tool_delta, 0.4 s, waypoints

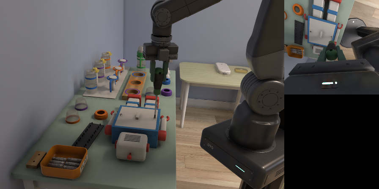R 72 334 809, 0 100 0, 98 0 21, 31. Base. Camera 585, 2 45 89, 100 -4 0

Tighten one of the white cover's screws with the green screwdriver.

R500498506500499609490 B500500500
